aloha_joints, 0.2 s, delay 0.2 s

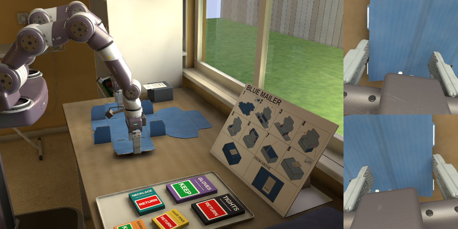R joints 8 41 24 89 4 27 -13, 474 -239 35, 0 3 -100, 2 -100 -3, 94. L joints 4 34 34 85 5 27 -8, 466 210 35, 1 -4 -100, 2 -100 4, 94. Torso joints 664. Base. Camera 321 -1429 667, 23 89 -39, 97 -25 -1
[0.072, 0.601, 0.591, 1.482, 0.084, 0.463, -0.131, 1.00, 0.139, 0.710, 0.415, 1.546, 0.075, 0.473, -0.223, 1.00, 0.664, 0.000, 0.000, 0.000]

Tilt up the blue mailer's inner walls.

[0.024, 0.525, 0.566, 1.516, 0.171, 0.535, -0.155, 1.00, 0.091, 0.634, 0.394, 1.581, 0.156, 0.551, -0.250, 0.98, 0.664, 0.000, 0.000, 0.000]
